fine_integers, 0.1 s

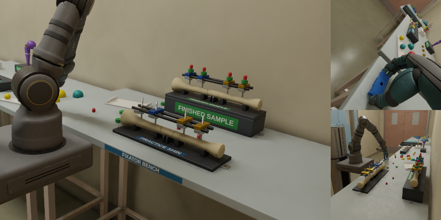R 274 301 15, 0 0 -100, 5 100 0, 48, tips 13 8 105, 20 69 105, 6 69 105. Base. Camera -392 -775 423, 76 57 -31, 62 -78 7
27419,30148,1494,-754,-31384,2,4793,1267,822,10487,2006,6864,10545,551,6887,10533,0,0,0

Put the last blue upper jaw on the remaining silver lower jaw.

28138,29097,3741,-1438,-31364,15,3341,1331,1877,10453,1971,6269,10447,541,6282,10428,6,17,1
